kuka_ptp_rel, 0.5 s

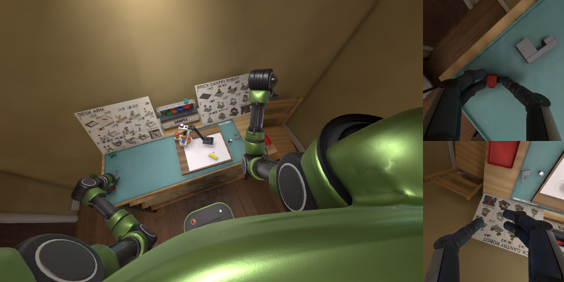R joints 18 20 123 -35 -92 -137, 558 -452 364, 34 -19 -92, -24 93 -28, 34, tips 0 -26 145, 12 25 147, -12 25 146. L joints 37 1 92 29 -77 90, 459 475 28, 7 30 -95, 71 -68 -17, 26, tips 0 22 146, 12 -21 147, -12 -20 147. Torso joints 761. Base. Camera 96 -22 890, 47 -16 -87, -33 -94 0

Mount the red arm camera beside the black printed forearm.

R: GRIP(33.6)
L: PTP_REL {A1 0.61, A2 1.05, A3 2.34, A4 1.43, A5 -5.90, A6 0.83}
L: GRIP(33.4)
L: SET_thumb({thumb_x 0.0, thumb_y 1.6, thumb_z 0.0})
L: SET_index({index_x 0.0, index_y -2.9, index_z 0.0})
L: SET_middle({middle_x 0.0, middle_y -3.7, middle_z 0.1})
